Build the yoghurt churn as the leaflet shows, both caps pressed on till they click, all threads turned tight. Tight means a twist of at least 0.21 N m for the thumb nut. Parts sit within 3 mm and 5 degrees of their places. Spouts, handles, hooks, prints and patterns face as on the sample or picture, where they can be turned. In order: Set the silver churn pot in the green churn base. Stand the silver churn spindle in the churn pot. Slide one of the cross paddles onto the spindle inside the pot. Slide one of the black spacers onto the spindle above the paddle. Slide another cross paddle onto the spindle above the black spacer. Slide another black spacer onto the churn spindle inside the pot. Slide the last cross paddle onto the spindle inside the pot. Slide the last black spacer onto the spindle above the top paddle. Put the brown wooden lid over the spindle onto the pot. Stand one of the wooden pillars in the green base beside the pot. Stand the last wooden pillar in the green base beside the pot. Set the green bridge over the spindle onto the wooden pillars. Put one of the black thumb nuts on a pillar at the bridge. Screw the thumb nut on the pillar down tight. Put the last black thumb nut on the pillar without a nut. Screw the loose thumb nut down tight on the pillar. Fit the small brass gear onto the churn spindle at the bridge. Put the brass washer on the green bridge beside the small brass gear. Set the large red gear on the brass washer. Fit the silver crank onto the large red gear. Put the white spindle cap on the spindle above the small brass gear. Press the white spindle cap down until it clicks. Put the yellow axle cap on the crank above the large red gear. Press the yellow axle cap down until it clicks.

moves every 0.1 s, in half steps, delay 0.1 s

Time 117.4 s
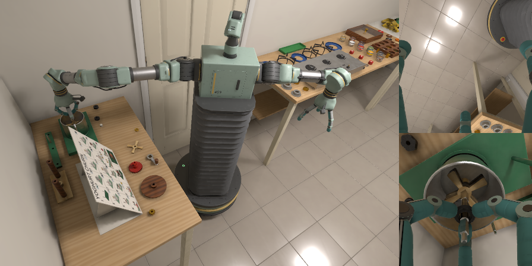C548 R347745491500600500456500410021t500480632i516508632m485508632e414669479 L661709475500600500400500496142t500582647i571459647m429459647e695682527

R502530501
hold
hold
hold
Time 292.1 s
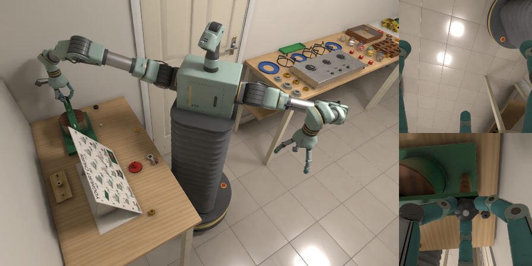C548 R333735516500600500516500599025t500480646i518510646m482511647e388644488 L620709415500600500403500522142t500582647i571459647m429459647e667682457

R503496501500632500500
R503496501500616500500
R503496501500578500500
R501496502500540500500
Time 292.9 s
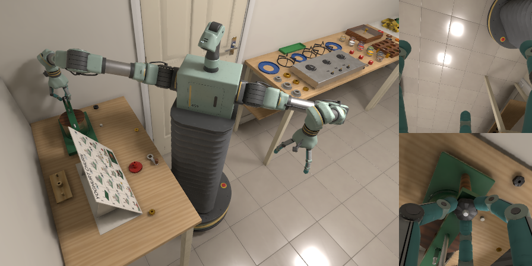C548 R333735516500600500588500548026t500479646i518510646m482511647e387652479 L620709415500600500403500522142t500582647i571459647m429459647e667682457

Rt500505498i493497497m507496497
Rt500499500i501500500m499500500
Rt500498500i502501500m499501500
Rt500497500i503501500m498501500
Rt500496500i503502500m497502500
hold
Ri502501500m497502500
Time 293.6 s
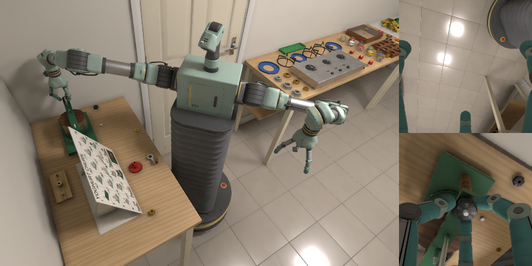C548 R332735516500600500588500548032t500476646i521512647m480512647e387652479 L620709415500600500403500522142t500582647i571459647m429459647e667682457

hold
Rt500499500
R504498502500498500500m499500500
R504498502500484500500
R503498501500464500500
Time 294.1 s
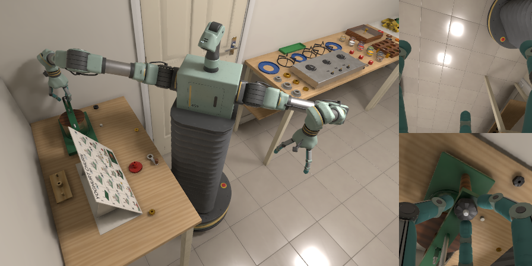C548 R332735516500600500587500548038t500473647i523513647m477514647e387652480 L620709415500600500403500522142t500582647i571459647m429459647e667682457

R501496502498432501500
R501498502498402501500
R502496503500382500500
R503498501500372500500
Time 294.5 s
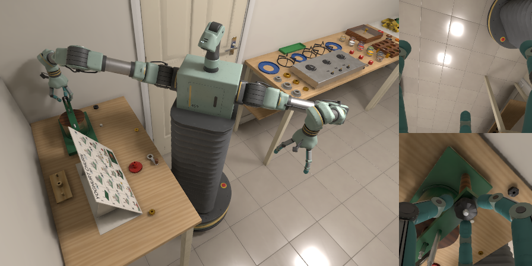C548 R333735516500600500569500572038t500473647i523513647m476514647e387649482 L620709415500600500403500522142t500582647i571459647m429459647e667682457

R501496502500370500500
R501496502500368500500
R501496502500368500500
R501496502500370500500
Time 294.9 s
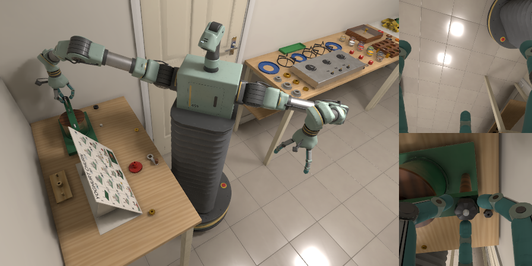C548 R333735516500600500504500600038t500473647i523513647m476514647e388643489 L620709415500600500403500522142t500582647i571459647m429459647e667682457

R501498502500400500500
R501498502
hold
hold
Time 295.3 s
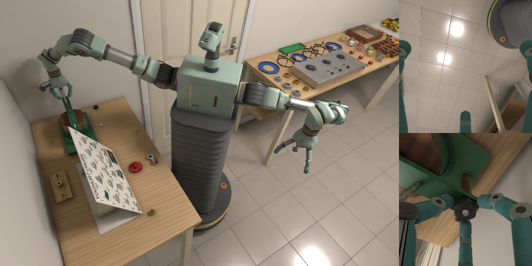C548 R333735516500600500446500584038t500473647i523513647m476514647e389640496 L620709415500600500403500522142t500582647i571459647m429459647e667682457

hold
R503496501498500501500t500502500i497499500m503498500
R503496501498502501500t500505500i495498500m505497500
R501496502498518501500m505497500e499504487
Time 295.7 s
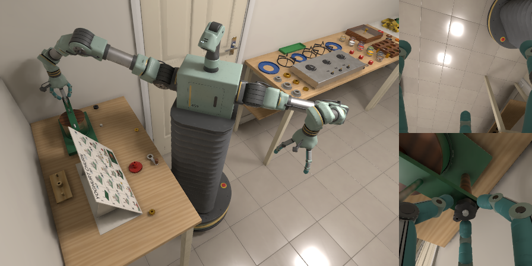C548 R333735516500600500444500583036t500474647i522513647m477513647e389640496 L620709415500600500403500522142t500582647i571459647m429459647e667682457

R502498503500540500500t500505500i495497500m506497499
R502498503500574500500t500505500i495497500m502499499
R503498501500604500500t500502499i496498498m504497498
R503498501500622500500t500507497i489495495m510493495
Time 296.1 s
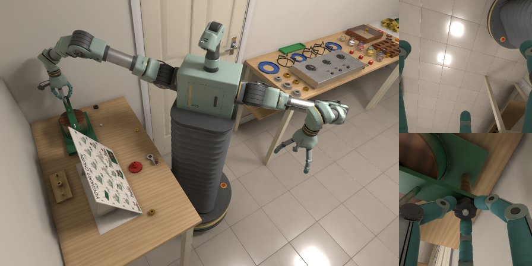C548 R333735516500600500466500594028t500478647i519510648m481512647e389640493 L620709415500600500403500522142t500582647i571459647m429459647e667682457

R503498501500630500500t500512494i483491490m517489491
R501498502500632500500t500509496i486493493m513491494
R501498502500632500500t500509496
R503496501500632500500
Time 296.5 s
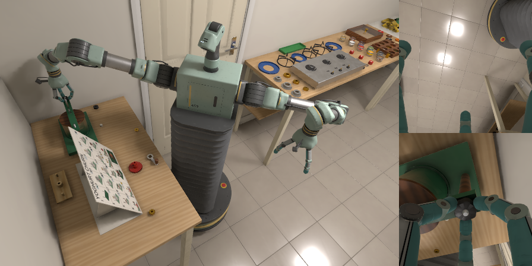C548 R333735516500600500537500593026t500479646i518510646m482511647e388645486 L620709415500600500403500522142t500582647i571459647m429459647e667682457

R503496501500626500500i486493493m513491493
R503496501500592500500t500510496
Ri485493493
Rm514491493
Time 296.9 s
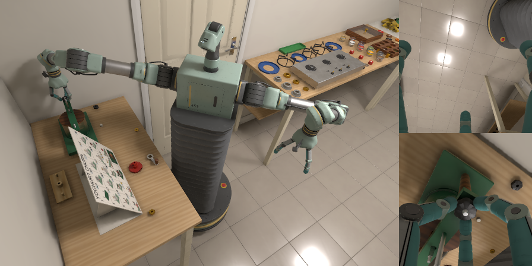C548 R333735516500600500586500552026t500479646i518510646m482511647e387651480 L620709415500600500403500522142t500582647i571459647m429459647e667682457

Rt500511495i484493492
hold
Rm515490492
Rt500506498i492496497m508495497
Rt500499500i500499500m501500500
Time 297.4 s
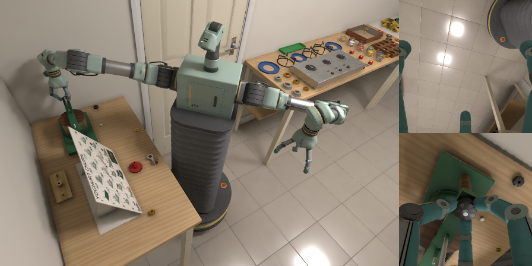C548 R333735516500600500587500549026t500479646i519510647m482511647e387652479 L620709415500600500403500522142t500582647i571459647m429459647e667682457

Rt500498500i501501500m499501500
Rt500497500i502501500m498501500
R501498502t500497500i503502500m497502500
Rt500497500m497502500
hold
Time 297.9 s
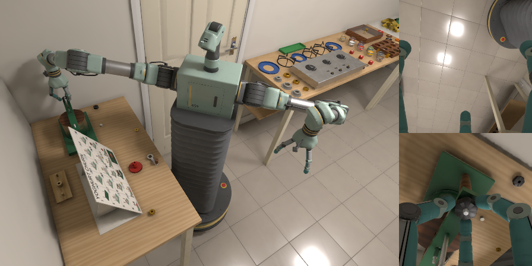C548 R333735516500600500587500549033t500475646i522512647m480512647e387652479 L620709415500600500403500522142t500582647i571459647m429459647e667682457

Rm497501500
Rt500499500i501501499
hold
R501498502500490500500
R501498502500472500500
R503498501500444500500
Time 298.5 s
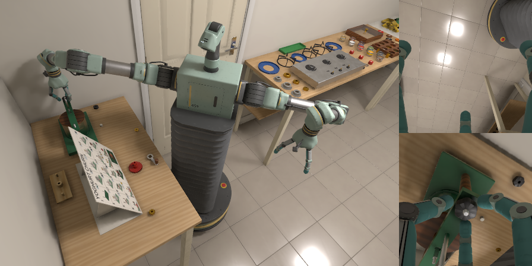C548 R333735516500600500587500549038t500473646i523513646m476514647e387652479 L620709415500600500403500522142t500582647i571459647m429459647e667682457

R503496501498412501500
R504496502498386501500
R502496503498372501500
R502496503500368500500
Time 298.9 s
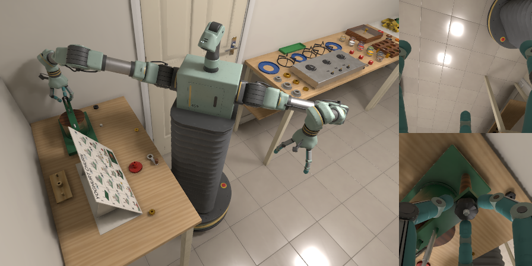C548 R333735516500600500560500580038t500473646i523513646m476514647e387648483 L620709415500600500403500522142t500582647i571459647m429459647e667682457

R501496502500368500500
R500496500500368500500
R500498500500368500500
R501498502500390500500
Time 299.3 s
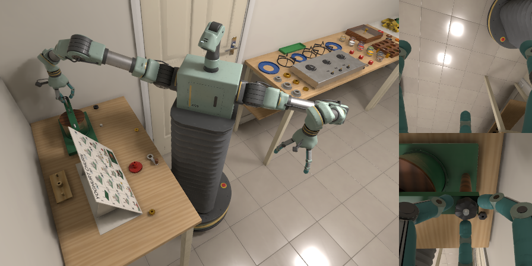C548 R333735516500600500490500599038t500473646i523513646m476514647e388642490 L620709415500600500403500522142t500582647i571459647m429459647e667682457

R501498502500430500500
hold
hold
hold
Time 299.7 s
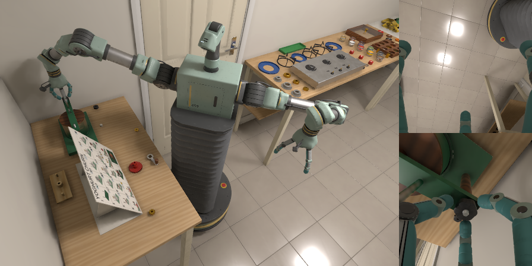C548 R333735516500600500444500583038t500473646i523513646m476514647e389640496 L620709415500600500403500522142t500582647i571459647m429459647e667682457

hold
Rt500505500i496498500m505497499
hold
hold
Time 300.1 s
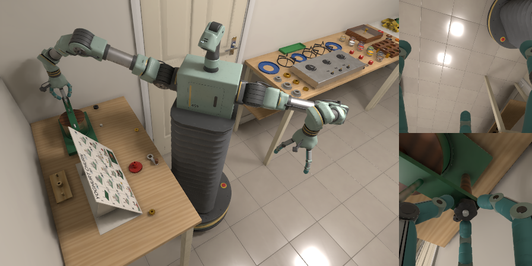C548 R333735516500600500444500583034t500475646i522513646m478513647e389640496 L620709415500600500403500522142t500582647i571459647m429459647e667682457

Rt500505500i496498500m504498500
Rt500505500i496498500m499500500
Rt500499500m499500500
Rt500503498i496498498m505497498
Rt500508496i490494495m513493494
Rt500511496i489493494m515492494
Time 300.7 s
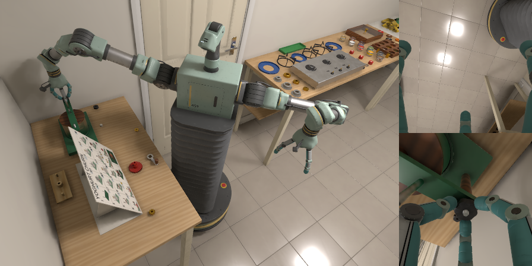C548 R333735516500600500444500583029t500478647i519511647m480512647e389640496 L620709415500600500403500522142t500582647i571459647m429459647e667682457

Rt500510496m513493494
R501496502498510501500
R501496502500528500500i489494494m512492494
R501496502500558500500t500510496i488494494
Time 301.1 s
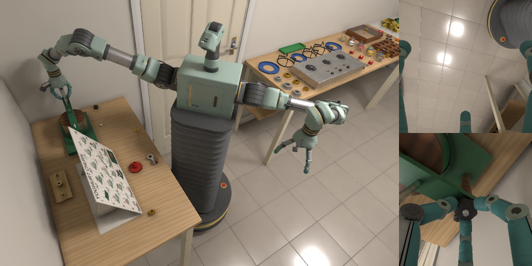C548 R333735516500600500446500584026t500480646i518510646m482511646e389640496 L620709415500600500403500522142t500582647i571459647m429459647e667682457

R501496502501588502500
R503496501501614502500m513492494
R503496501501626502500t500511495i487493494
R503496501500632500500m514491493e494536446
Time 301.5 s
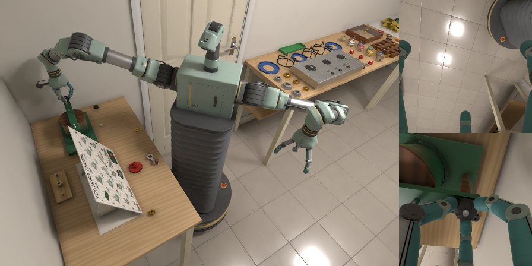C548 R333735516500600500492500600026t500480646i518510646m482511646e389642491 L620709415500600500403500522142t500582647i571459647m429459647e667682457

R501496502500632500500
R502496503500632500500
R503496501500632500500
R503496501498610501500
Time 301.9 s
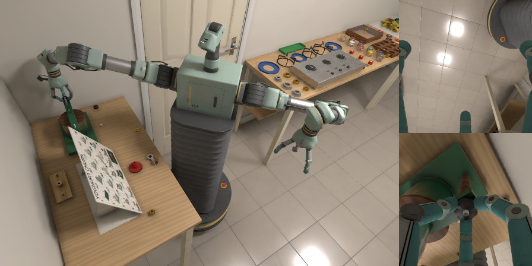C548 R332735516500600500561500579025t500480646i519510646m482511646e388648483 L620709415500600500403500522142t500582647i571459647m429459647e667682457

R503496501498570501500i485493493m513490493
hold
hold
R503496501500502500500
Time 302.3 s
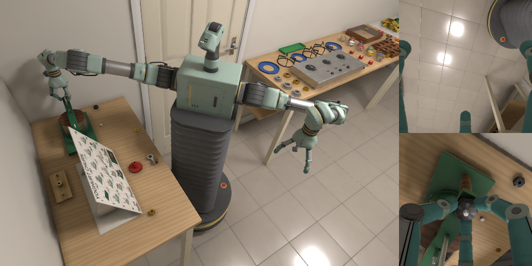C548 R332735516500600500587500549025t500480646i518510646m482511646e387652479 L620709415500600500403500522142t500582647i571459647m429459647e667682457

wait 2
Rt500508497i489495495m510492495
Rt500503499i496498499m503497499
Rt500499500i501500500m499500500
Rt500498500i502501500m498501500
Rt500497500i503502500m497502500
Rt500497500m497502500
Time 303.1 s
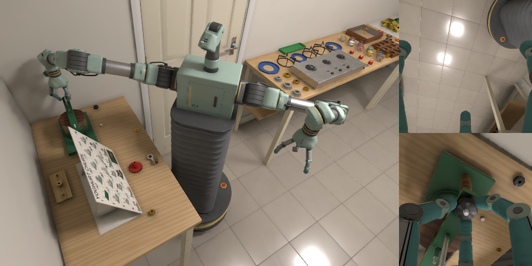C548 R333735516500600500587500548030t500478647i521511647m481512646e387652479 L620709415500600500403500522142t500582647i571459647m429459647e667682457

R502498503t500497500i502502500
Ri501501500
Rt500498500m499500500
Rm499500500
R501498502500496500500m499500500
R501498502500482500500t500499500m499500500
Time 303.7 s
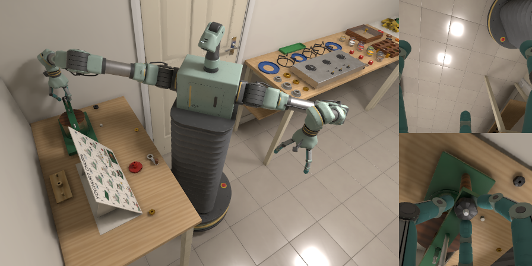C548 R333735516500600500587500549036t500474647i523513647m478513647e387652479 L620709415500600500403500522142t500582647i571459647m429459647e667682457

R503498501500460500500
R503496501500426500500
R504496502500398500500
R501496502500378500500
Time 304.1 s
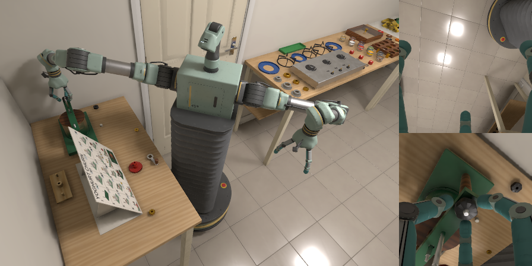C548 R333735516500600500577500563037t500473647i523513647m477513647e387650480 L620709415500600500403500522142t500582647i571459647m429459647e667682457

R502498503500370500500
R501498502500368500500
R501496502500368500500
R501496502498368501500
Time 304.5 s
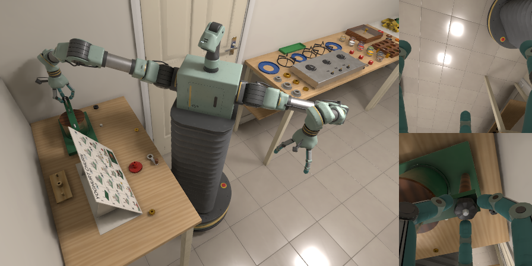C548 R333735516500600500518500598037t500473647i523513647m477513647e388644487 L620709415500600500403500522142t500582647i571459647m429459647e667682457

R501496502498374501500
R501498502498408501500
hold
hold
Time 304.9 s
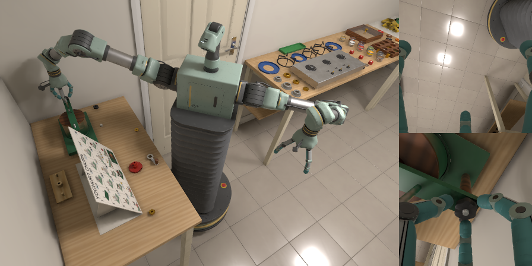C548 R333735516500600499450501587037t500473647i523513647m477513647e389640495 L620709415500600500403500522142t500582647i571459647m429459647e667682457

hold
hold
hold
Rt500505500i495498500m504497500
hold
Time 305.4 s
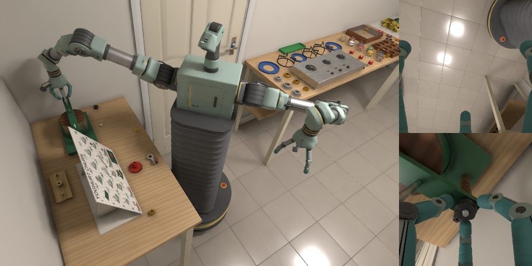C548 R332735516500600499444500583037t500473647i523513647m477513647e389640496 L620709415500600500403500522142t500582647i571459647m429459647e667682457

Rt500505500m504497500
Rt500505500i495497500m505498500
Rt500505500i499499500m501500500
Rt500505498i493496497m507496497
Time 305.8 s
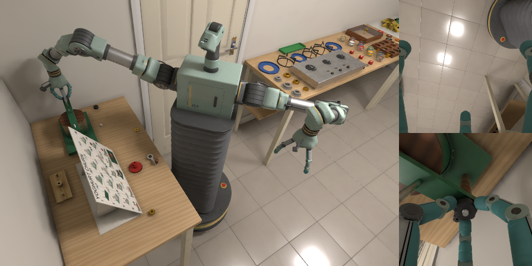C548 R333735516500600499444500583028t500479647i519511647m480511647e389640496 L620709415500600500403500522142t500582647i571459647m429459647e667682457

Rt500509495i487492493m513492493
Rt500513493i481489489m519489489
R501496502500510500500
R503496501500528500500i483490490
R503496501500558500500m517490491
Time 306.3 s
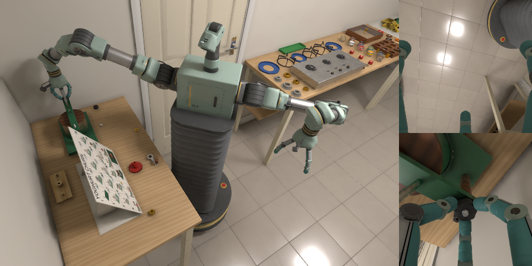C548 R333735516500600499445501583025t500480646i517510646m482510646e389640496 L620709415500600500403500522142t500582647i571459647m429459647e667682457

R503496501500588500500i483491491
R503496501500614500500
R503496501500626500500
R503496501500632500500
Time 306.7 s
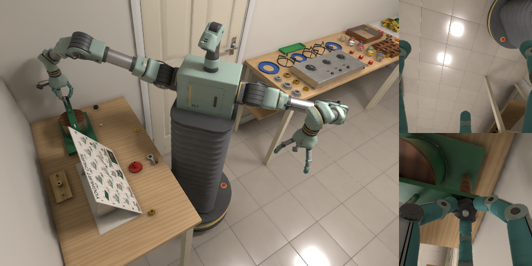C548 R333735516500600500483500598025t500480646i518510646m482510646e389642491 L620709415500600500403500522142t500582647i571459647m429459647e667682457

R503496501500632500500
R503496501500632500500
R503496501500632500500
R503496501500610500500
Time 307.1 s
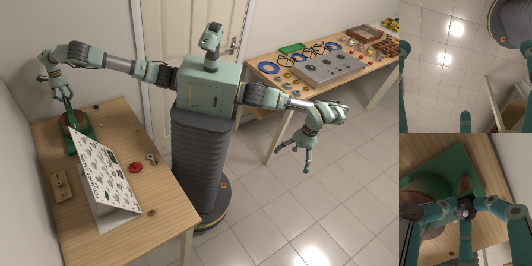C548 R332735516500600500554500584025t500480646i518510646m482511646e388647484 L620709415500600500403500522142t500582647i571459647m429459647e667682457

R503496501500570500500
R503496501500532500500
hold
hold
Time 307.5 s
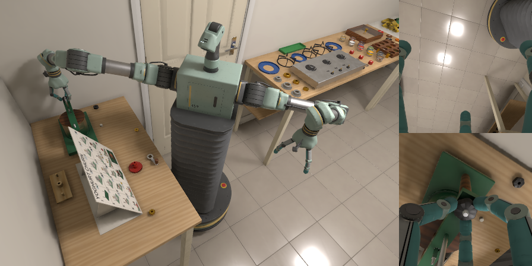C548 R333735516500600500587500549025t500480646i518510646m482510646e387652479 L620709415500600500403500522142t500582647i571459647m429459647e667682457

Ri482492490m516489491
Rt500510496i486494493m512492494
Rt500503499i495498498m504497498
Rt500499500i501500500m499500500
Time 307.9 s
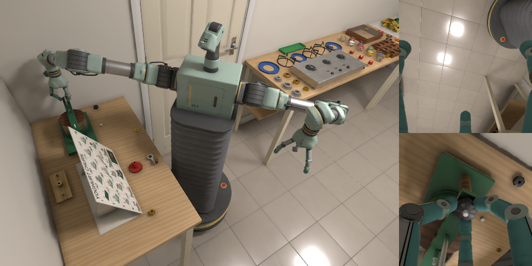C548 R332735516500600500588500548025t500480646i518510646m482510646e387652479 L620709415500600500403500522142t500582647i571459647m429459647e667682457

Rt500498500i502501500m498501500
Rt500497500i502501500m497502500
Rt500496500i502501500m497502500
Rt500497500i502501500
hold
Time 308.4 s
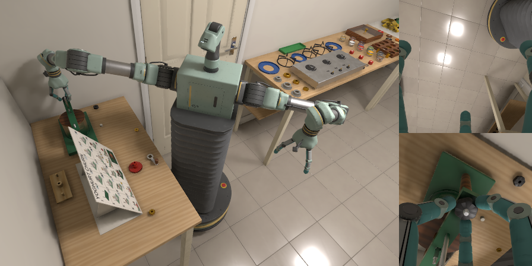C548 R333735516500600500587500548032t500476646i521512647m479512646e387651479 L620709415500600500403500522142t500582647i571459647m429459647e667682457

R502496503500496500500
R502496503500482500500t500499500i501501500m499500500
R502496503500460500500
R501498502500426500500
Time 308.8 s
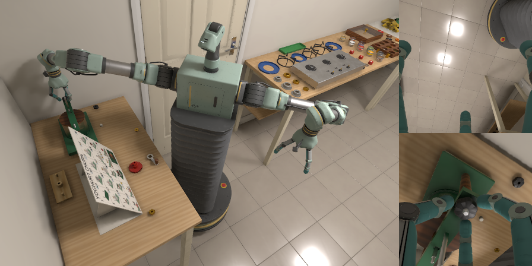C548 R333735516500600500585500553036t500474646i523513647m478513646e387651479 L620709415500600500403500522142t500582647i571459647m429459647e667682457

R501498502500398500500
R501498502500378500500
R501496502500370500500e505468536
R501496502498368501500
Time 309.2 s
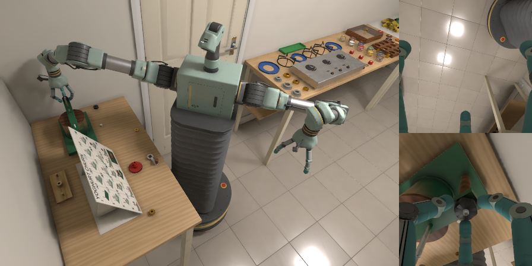C548 R333735516500600500545500589037t500474646i523513647m477513646e388647484 L620709415500600500403500522142t500582647i571459647m429459647e667682457

R501496502500368500500
R503498501500368500500
R501498502500374500500
R501498502500408500500
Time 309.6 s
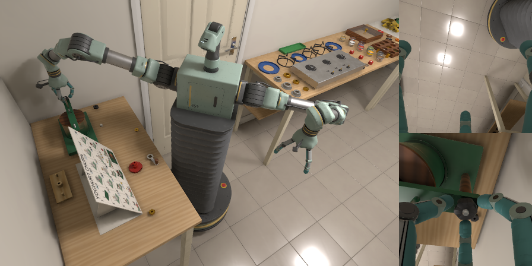C548 R333735516500600500472500596037t500474646i523513647m477513646e389642491 L620709415500600500403500522142t500582647i571459647m429459647e667682457

hold
hold
hold
R503496501
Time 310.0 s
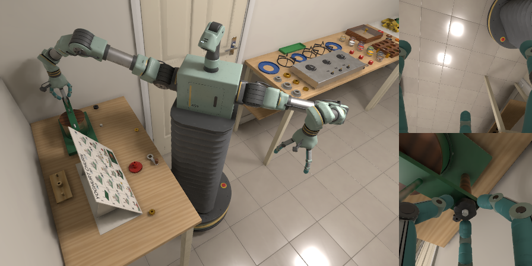C548 R332735516500600500444500583037t500474646i523513647m477513646e389640495 L620709415500600500403500522142t500582647i571459647m429459647e667682457

hold
Rt500504500i495498500m504498500
hold
Rt500504500i495497500m504498500
Rt500504500i495497500m504498500
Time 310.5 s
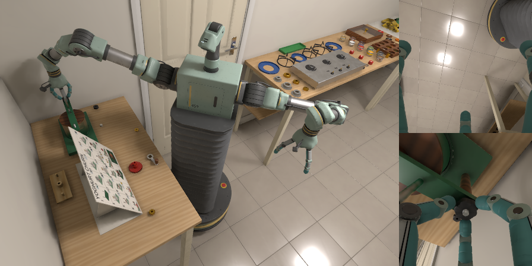C548 R333735516500600500444500583030t500477646i520512647m480512647e389640495 L620709415500600500403500522142t500582647i571459647m429459647e667682457

Rt500504500i500499500m501500500
Rt500501500i498499499m501499500
Rt500505498i491495496m508495497
Rt500510495i484491492m515491492
Rt500513493i481488489m519489489
Rt500513494i482489490m518490490
R503496501498510501500
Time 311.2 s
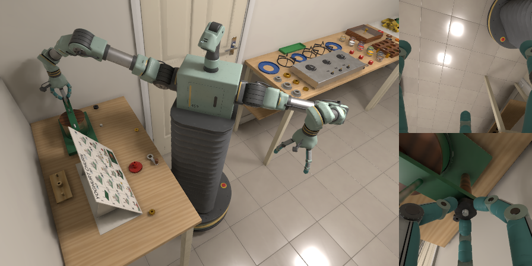C548 R333735516500600500444500583025t500480646i517510646m482510646e389640495 L620709415500600500403500522142t500582647i571459647m429459647e667682457

R503496501498528501500
R503496501500556500500m517491491
R503496501500588500500
R503496501500614500500
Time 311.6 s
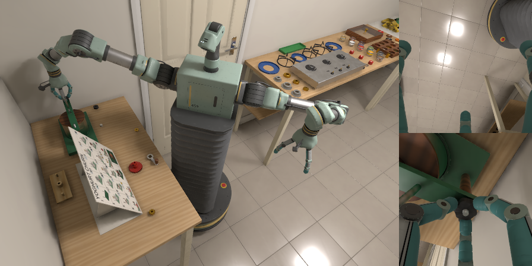C548 R333735516500600500460500592025t500480646i518510646m482511646e389640494 L620709415500600500403500522142t500582647i571459647m429459647e667682457

R503496501500628500500
R503496501500632500500
R503496501500632500500
R503496501500632500500i481491490m516489491
